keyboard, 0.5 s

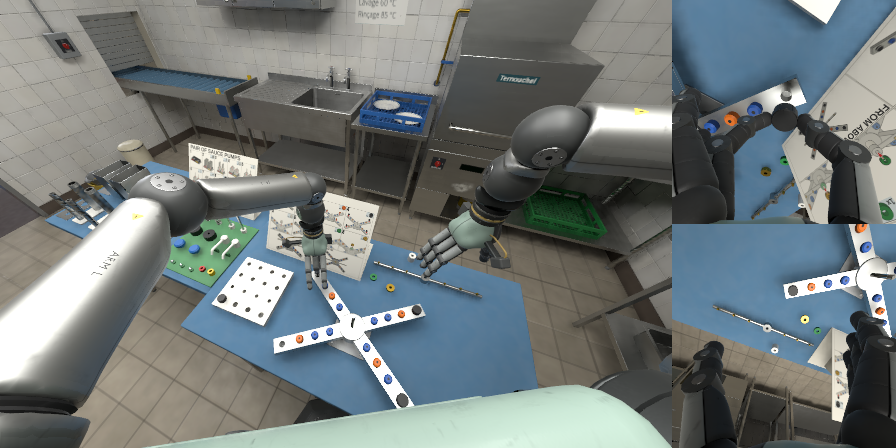R 280 444 296, 0 100 0, -99 0 -12, 126, tips 0 -75 145, 23 74 147, 0 74 147, -23 74 147. L -64 649 416, 2 99 -10, -7 10 99, 24, tips 0 22 145, 23 -86 141, 0 -19 146, -23 -87 140. Base. Head -7 47. Camera 780, 0 73 68, 100 0 0

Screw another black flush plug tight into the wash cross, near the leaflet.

L> a4 f22 s3 x15 index 0 1 1
